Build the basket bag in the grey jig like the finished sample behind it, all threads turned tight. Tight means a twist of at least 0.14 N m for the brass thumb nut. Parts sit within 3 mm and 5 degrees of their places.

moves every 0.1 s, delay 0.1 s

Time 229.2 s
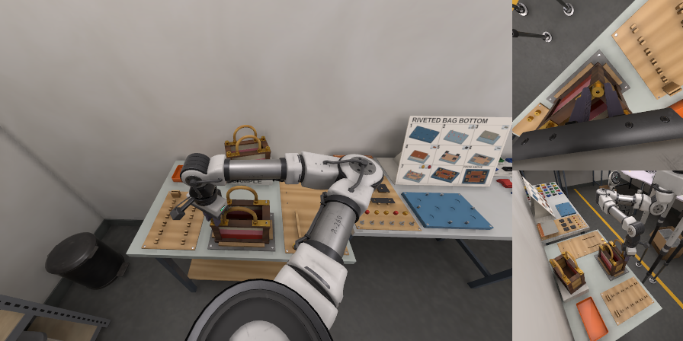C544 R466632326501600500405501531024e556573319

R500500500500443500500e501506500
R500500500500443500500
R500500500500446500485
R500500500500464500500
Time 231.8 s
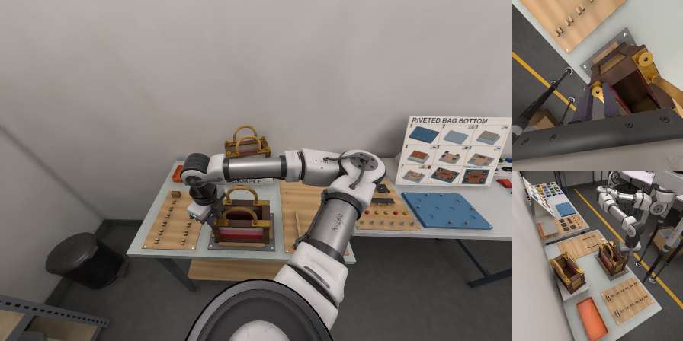C544 R466632326501600500553500585018e556570319

R501501500500525500500
R500501500500524500500
R500501500500524500500
R500501500500524500500
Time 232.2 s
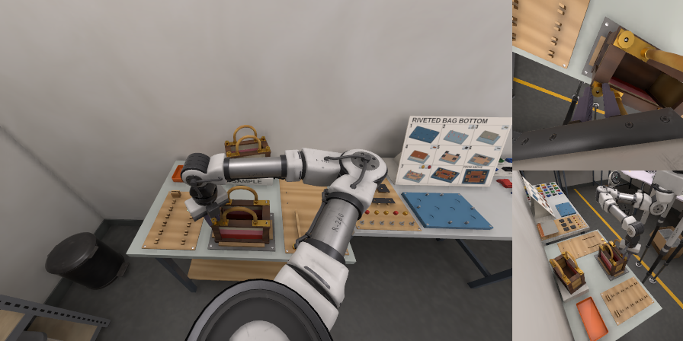C544 R466632326500600500583500556018e556569319

R500500500500523500500
R500500500500522500500
R500500500500518500500
R500500500500513500500e501502500
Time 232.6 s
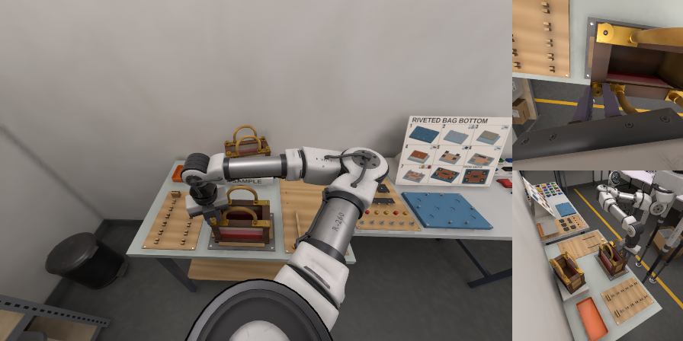C544 R466632326500600500596500528018e556568318

R500500500500494500500
hold
hold
hold
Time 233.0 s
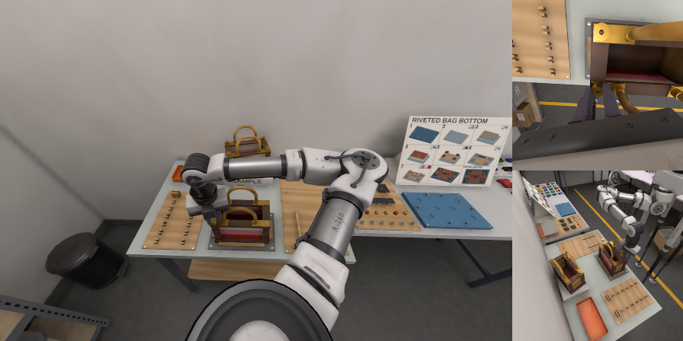C544 R466632326500600500596500526018e556568318

hold
R500500500500499500510
R500500500500499500508
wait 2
R500500500500500500500
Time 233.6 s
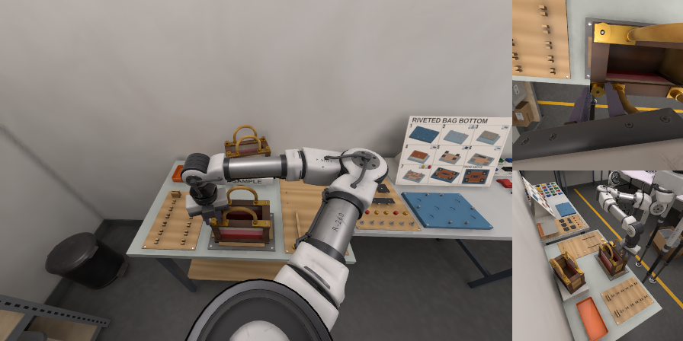C544 R466632326500600500596500527028e556568319

hold
hold
hold
R500488500
R500474500
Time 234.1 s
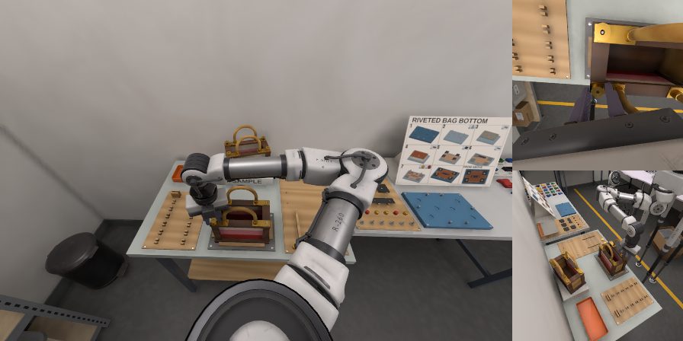C544 R466631326500600500596500527026e556568318

R500458500
R501450499500500500508
R509451499500498500500
R521460498500495500500
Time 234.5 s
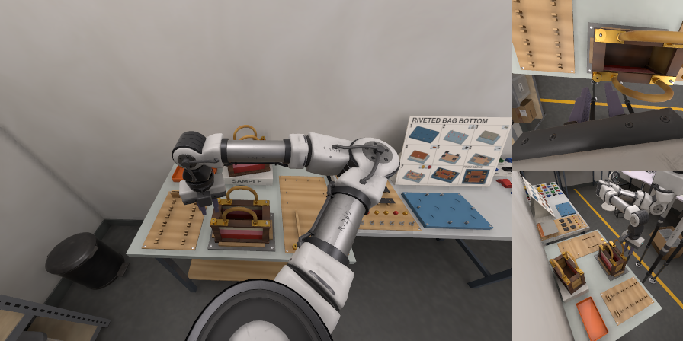C544 R467615326500600500596500527027e556561317

R538477496500492500500
R551492494500490500500
R557500494499489500500
R558501494499489499500e541506446
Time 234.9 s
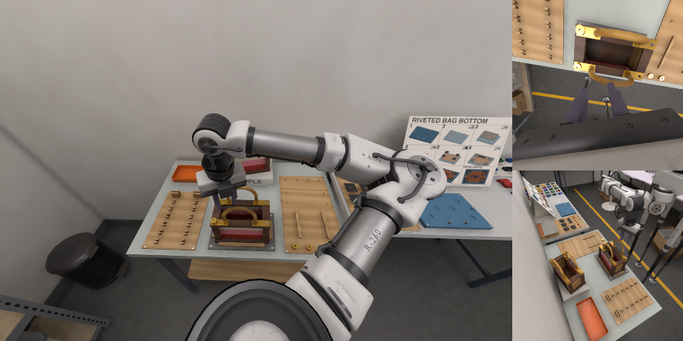C544 R483606324500600501593500538034e568559306

R558500493500489499500e537504441
R557501493500489499500e532501438
R553510494500489500500e526506440
R548521496500490500500e519513448
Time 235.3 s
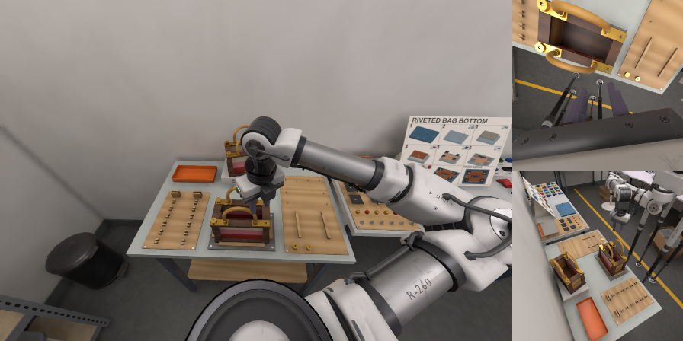C544 R507607322500600500586500552034e583562282

R539535496500492499500
R530545497500494499500
R526551497500495500500
R525552497500495500500
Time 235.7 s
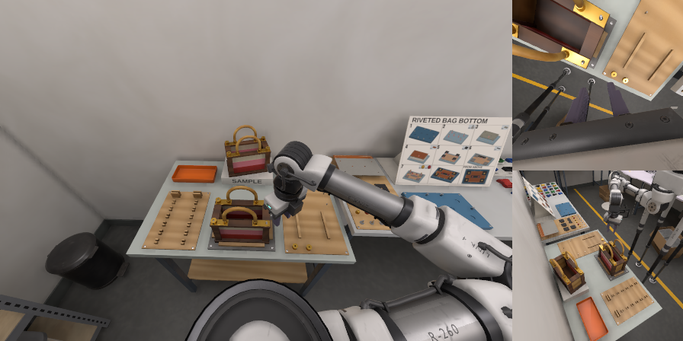C544 R523625320500600500579500561034e591574261

R526552497500495500500
R525551498500495499500
R524548498501495499500
R521544498501495500500
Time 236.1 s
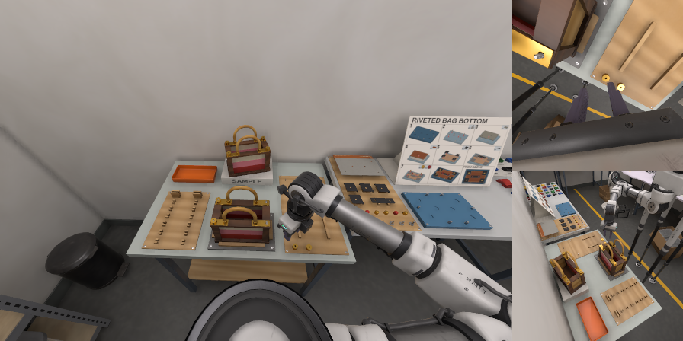C544 R532643319500600499575500566034e592583253

R514535498e498519485
R507526499
R502514500
hold
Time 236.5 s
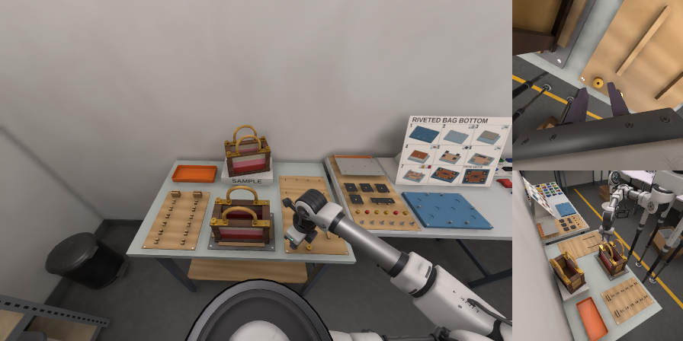C544 R537657318500600500572500569034e591590246

hold
hold
R500507500
R500514501
R500518501
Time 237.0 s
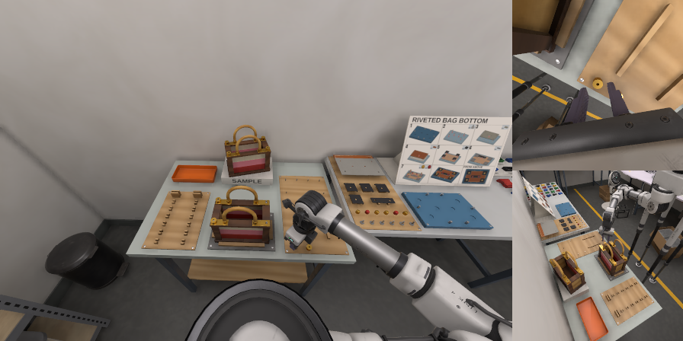C544 R537658318500600500573500569034e591591246

R500515501
R500509500
hold
hold
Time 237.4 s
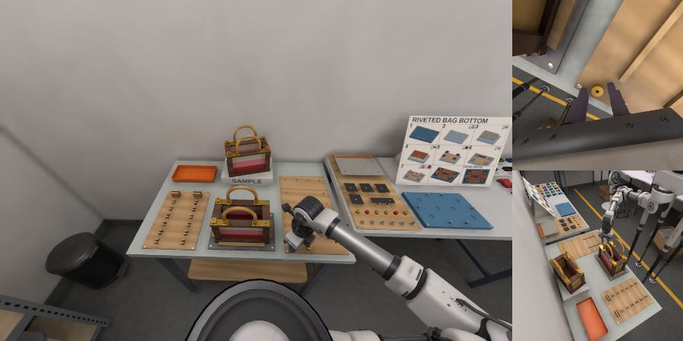C544 R537664318500600500572500569034e591593247

R500500500500500500466
hold
hold
hold
hold
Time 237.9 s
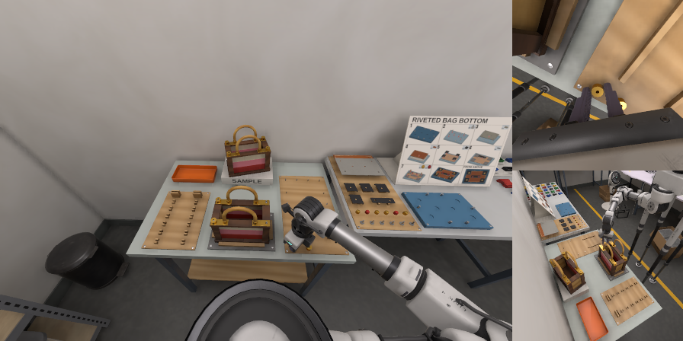C544 R537664318500600500572500569019e591593247

hold
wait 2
R500488500
R499475501500498500500
R496461504500487500500e502481508
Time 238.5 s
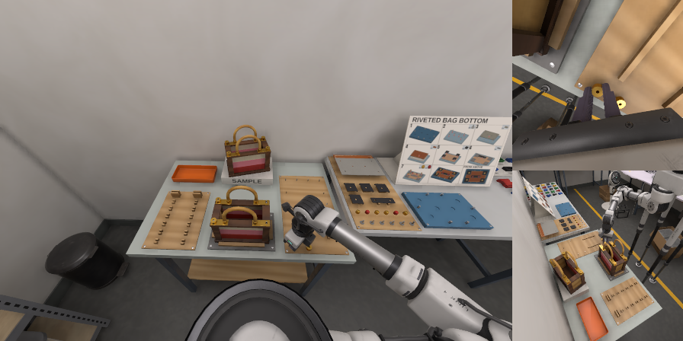C544 R537659319500600500572500569018e591591247

R492452508500476500500
R489447512500469500500
R486449514500467500500
R486458514499462500500
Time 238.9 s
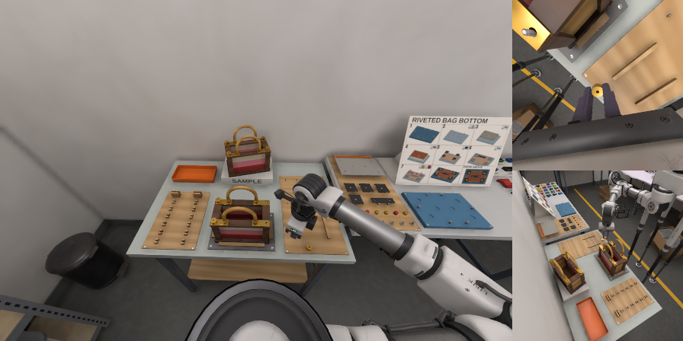C544 R534641322500600500545500589018e592583252

R486468514499457500500
R487475514500453500500e496491524
R487478514500451500500e496497524
R486480515500450500500e495496525
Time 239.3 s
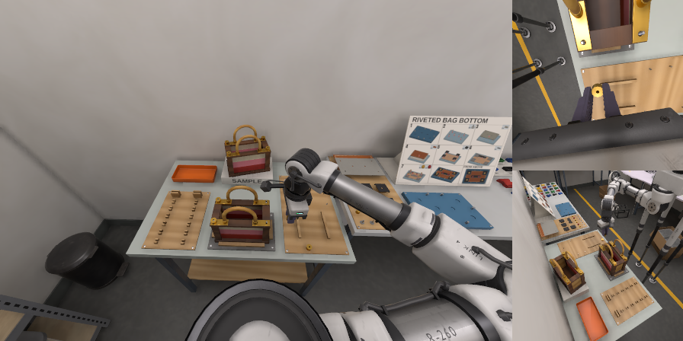C544 R528628328500600500486500599018e591574262

R485481516500450500500e494494526
R484482516500450500500e492496528
R484480516500451500500
R484480516500451500500e491492526
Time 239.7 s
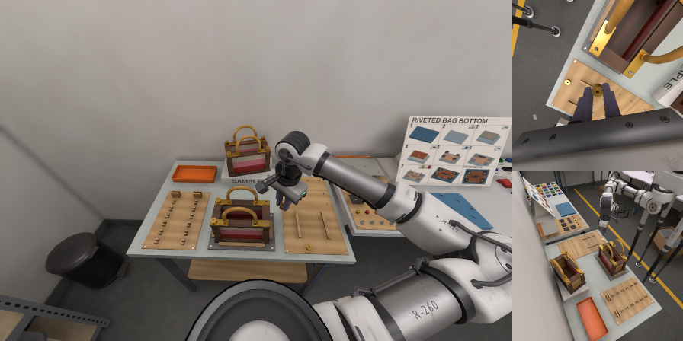C544 R522621334500600499425501566018e588573273

R485481516500450500500e490480522
R484482517500450500500e489480522
R484485516500451500500
R485492515500452500500
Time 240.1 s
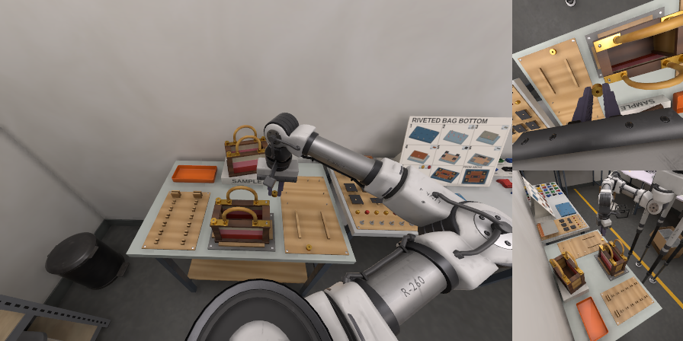C544 R515613341501600499400501502018e584567283

R487500514500456501500
R491514510500470500500
R496525505500486500500
R499528501
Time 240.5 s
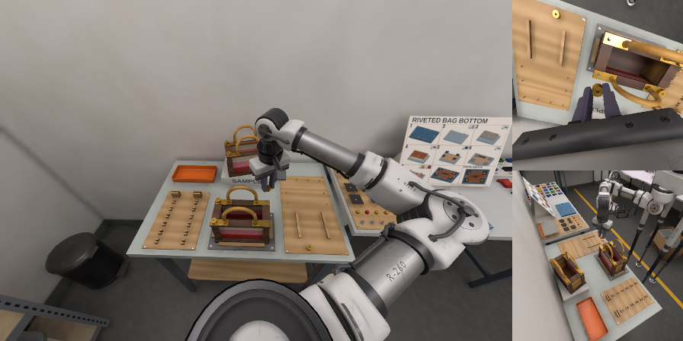C544 R511617346501600499412500452018e580571291

R500524500
R500514500501500500500
hold
hold
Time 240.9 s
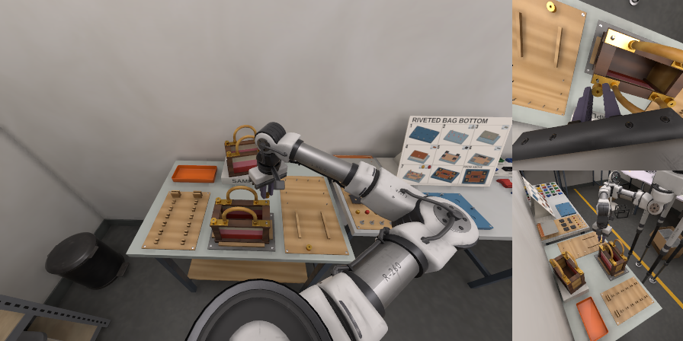C544 R511623346500600500413500451018e581575291

hold
R500501500
R500504500
R500506500
R500506500
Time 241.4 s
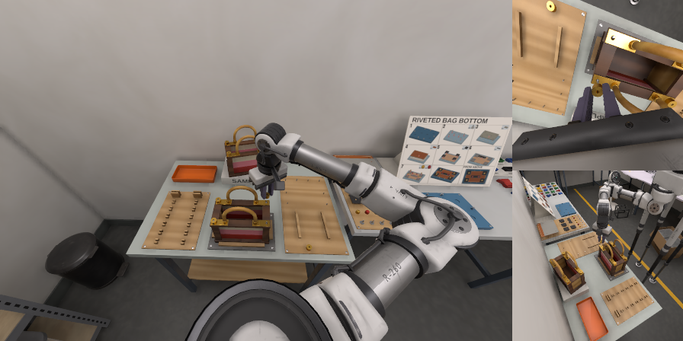C544 R511624346500600500413500451018e581575291

R500505500
R500506500
R500506500
R500506500
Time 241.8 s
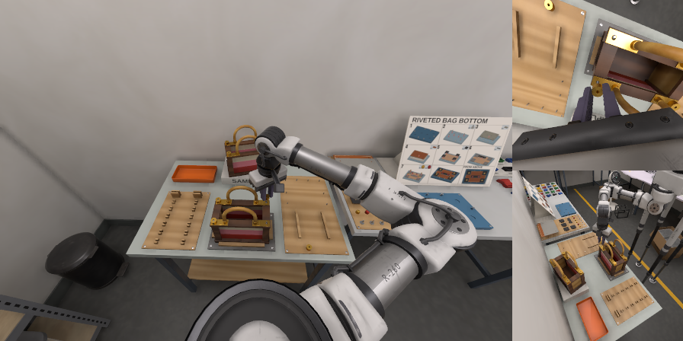C544 R511627346500600500413500451018e581577290

R500506500
R500506500
R500506500
R500506500
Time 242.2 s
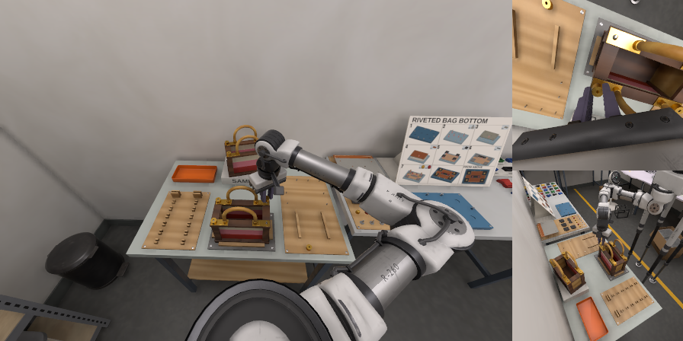C544 R511629346500600500413500451018e581577290

R500506500
R500506500
R500505500
R501503500
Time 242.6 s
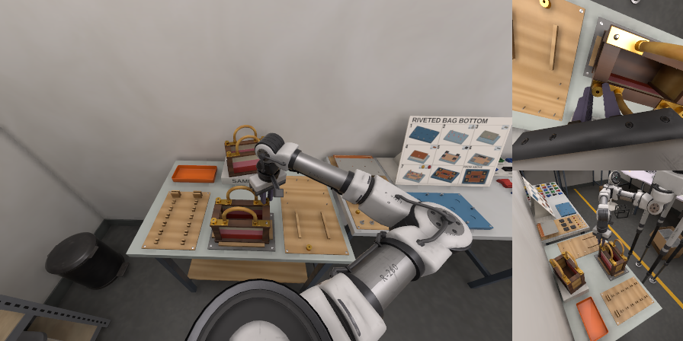C544 R511631346500600500413500451018e581579290

R500500500
hold
hold
hold
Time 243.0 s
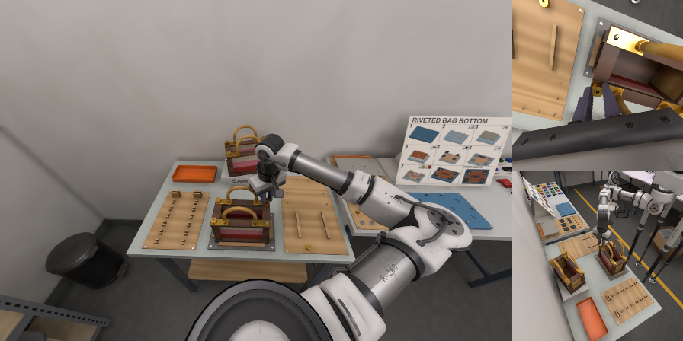C544 R511631346500600500413500451018e581579290

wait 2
R501500500500507500500
R501500500500517500500
R501501500500533500500
R501501500500547500500
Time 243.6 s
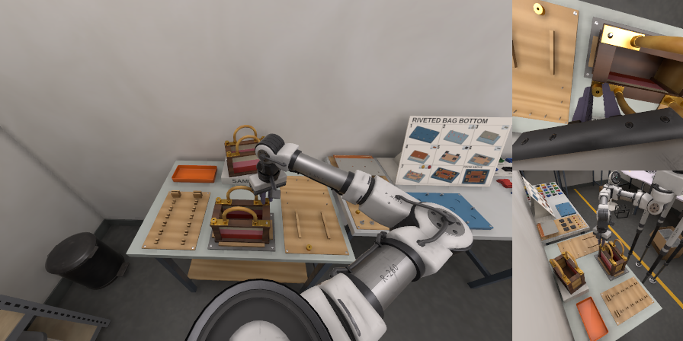C544 R511631346500600500406500465018e581579290

R501501500500555500500
R501501500500557500500e500500500
R501501500500558500500
R501501500500558500500
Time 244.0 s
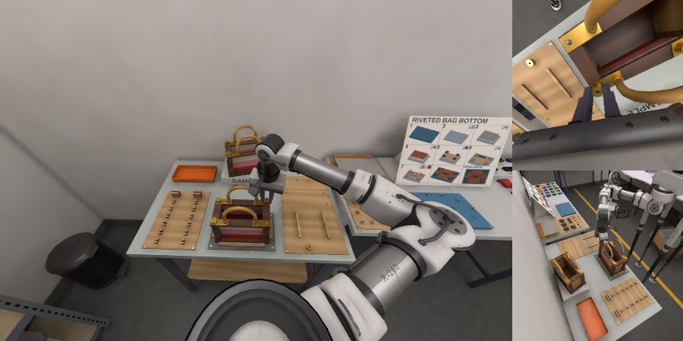C544 R511631346500600500408500540018e581577290

R501501500500557500500e501500500
R501501500500557500500
R501501500500557500500
R501501500500558500500
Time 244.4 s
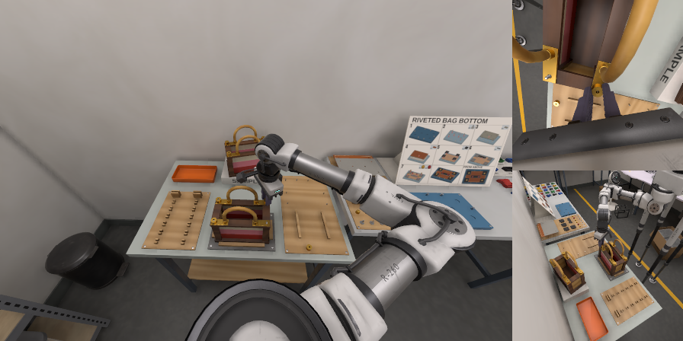C544 R511631346500600500465500594018e581577290

R501501500500558500500e500501500
R501501500500557500500
R501501500500557500500
R501501500500557500500
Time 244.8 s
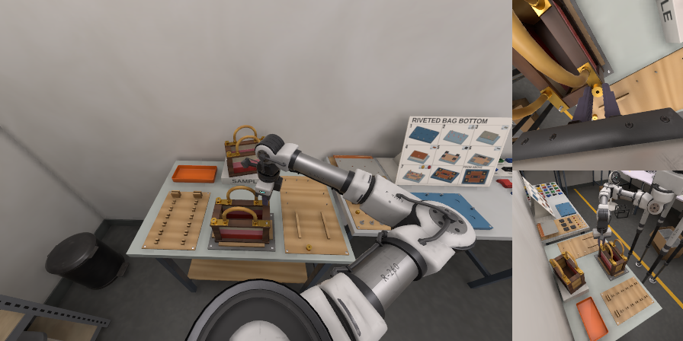C544 R511632346500600500543500590018e581577290

R501501500500558500500
R501501500500558500500e500501500
R501501500500557500500
R501501500500557500500
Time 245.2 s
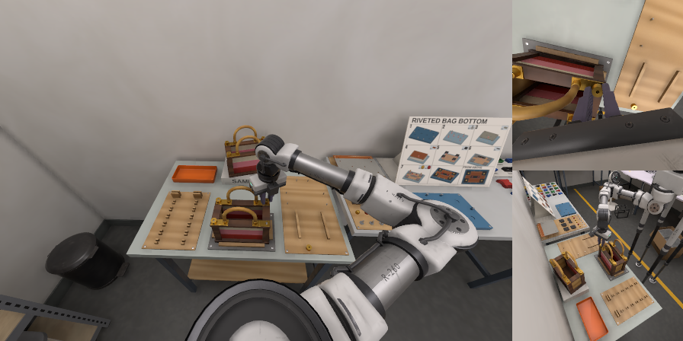C544 R511632346500600500595500531018e581577290

R501501500500557500500
R501501500500557500500
R501501500500557500500
R501501500500558500500
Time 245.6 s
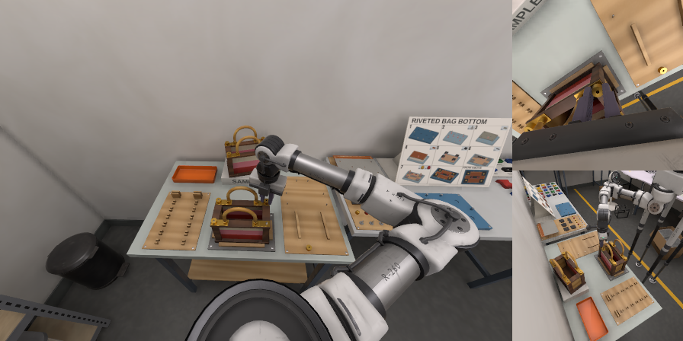C544 R511632346500600500589500454018e581576290

R501501500500558500500e500502500
R500501500500557500500
R500501500500557501500
R500501500500554501510
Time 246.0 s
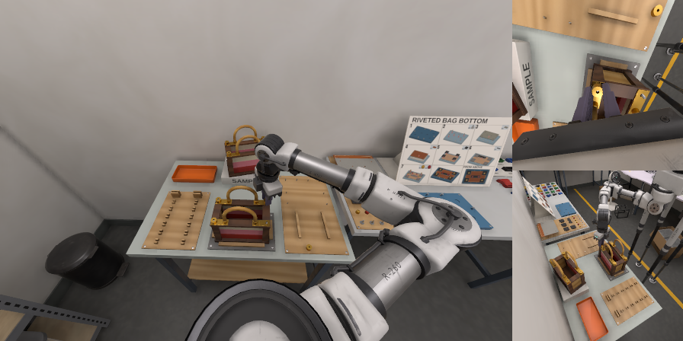C544 R511631346501600500528500404018e581575290

R501501500500536500507
R501501500500511500500
R500501500500480500500
R500500500500456500500
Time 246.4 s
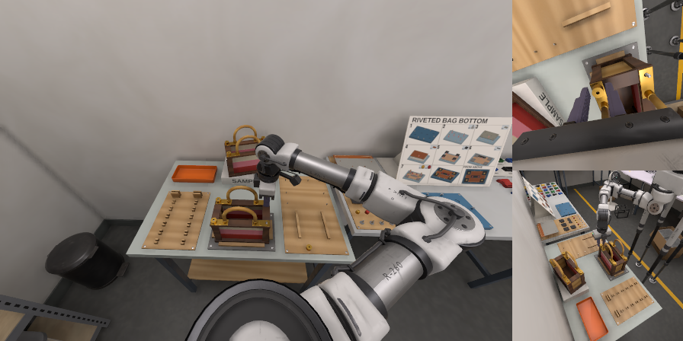C544 R511632346500600500490500400028e581574290

R500500500500443500500
R500500500500440500500
R500500500500440500500e500504500
R500500500500440500500
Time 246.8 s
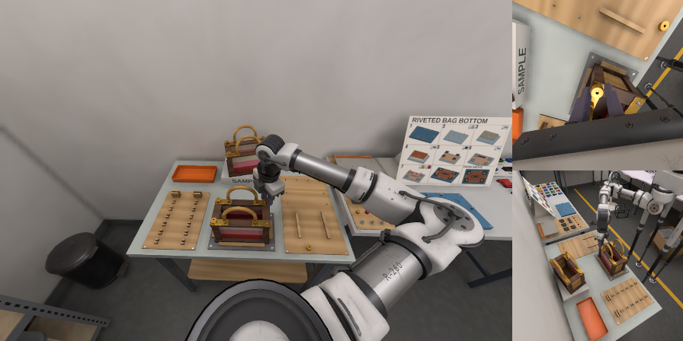C544 R511632346500600500563500423025e581574290

R499500500500441500500
R499499500500441500500
R500500500500441500500
R500500500500440500500
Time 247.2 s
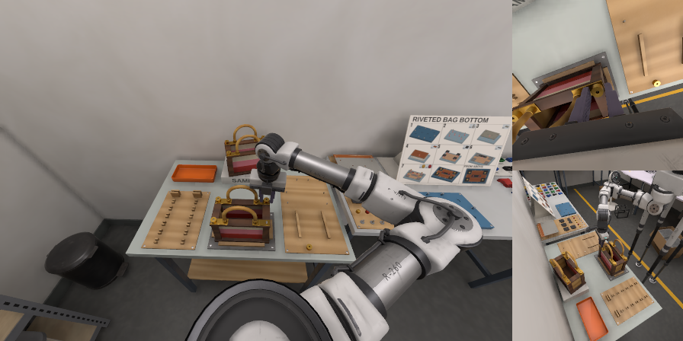C544 R511631346500600500600500495025e581574290

R500500500500440500500
R500500500501440500500
R500500500500441500500e500507501
R500500500500441500500
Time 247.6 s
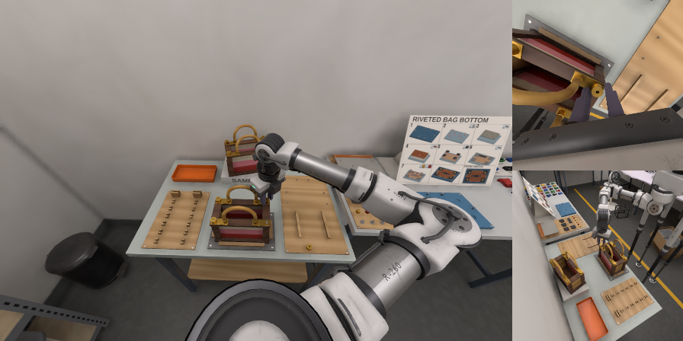C544 R511631346500600500570500571025e581575290

R500501500500441500500
R500501500500440500500
R500500500500440500500
R500500500500441500500
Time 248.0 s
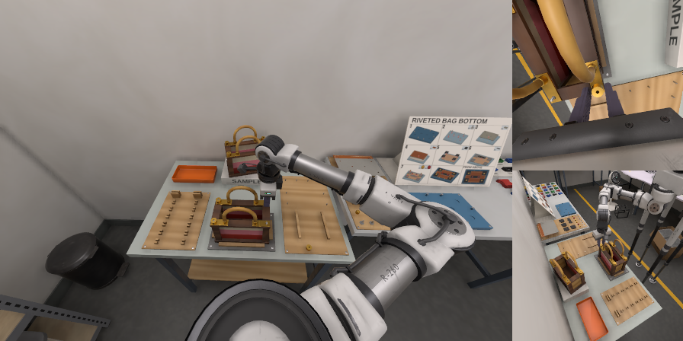C544 R511632346500600500495500600025e581578290

R500500500500441500500
R500500500500441500500
R500500500500440500500e500504500
R500500500500440500500
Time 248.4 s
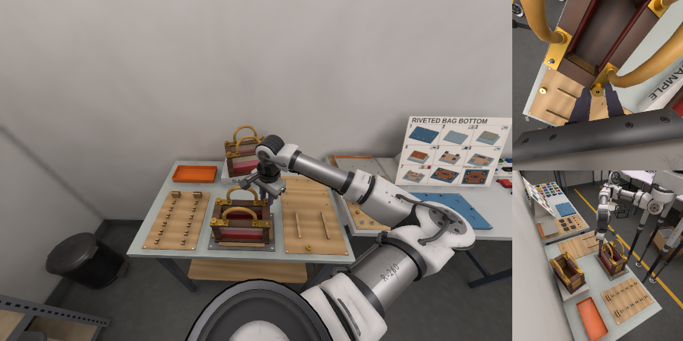C544 R511632346500600500423500563025e581578290

R500500500500441500500
R500500500500441500500
R500500500500441500500
R500500500500444500485
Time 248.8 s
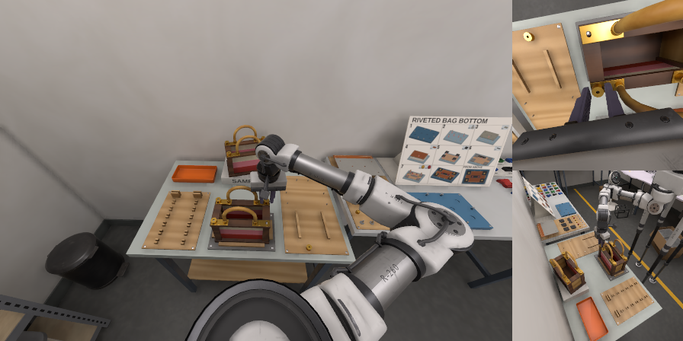C544 R511632346500600500401500485025e581578290

R500500500500463500500
R500500500500484500500
hold
hold
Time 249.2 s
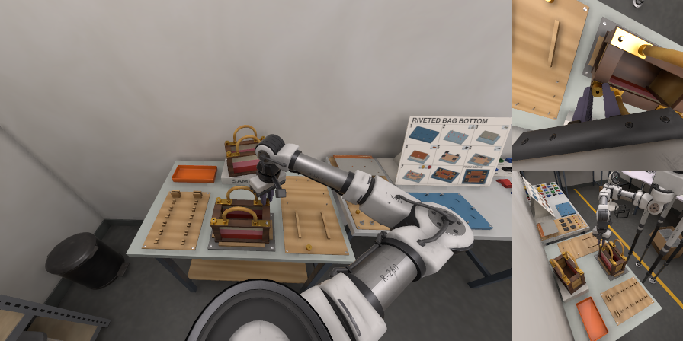C544 R511632346500600500417500444018e581578290

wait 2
R501500500500523499500e501502500
R501500500500546500500
R501500500500559500500
R501500500500560500500e500498500
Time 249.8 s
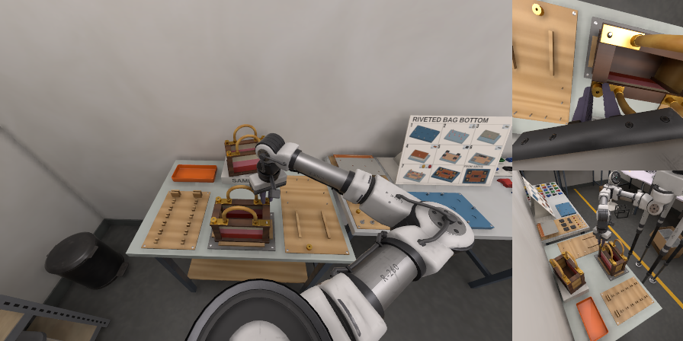C544 R511631346500600500402500481018e581577290

R501500500500560500500
R501500500500560500500
R501500500500560500500e500500501
R501500500500560500500
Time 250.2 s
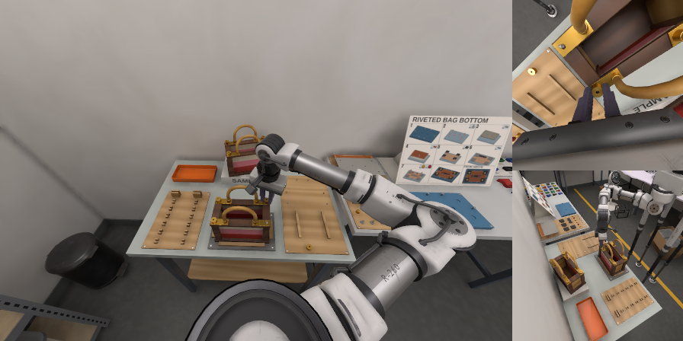C544 R511631346500600500420500560018e581577290

R501500500500560500500
R501500500500561500500
R501500500500561500500e500499500
R501500500500560500500
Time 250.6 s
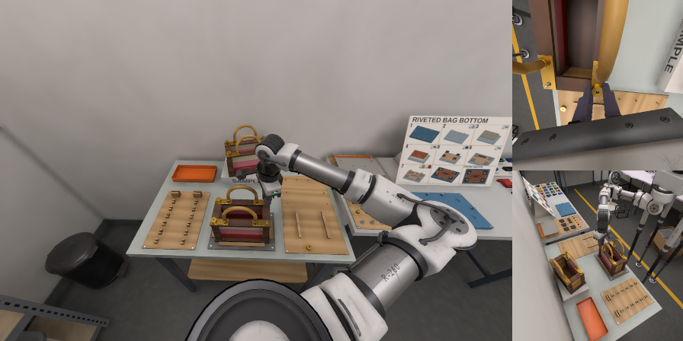C544 R511632346500600500492500600018e581577290

R501500500500560500500
R501500500500560500500e499500501
R501500500500560500500
R501500500500560501500
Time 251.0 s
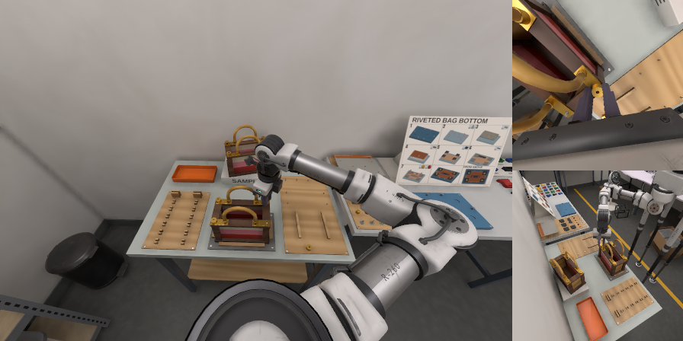C544 R511632346501600500568499573018e581577290

R501500500500560501500
R501500500500560500500e500499500
R501500500500560500500
R501500500500560500500
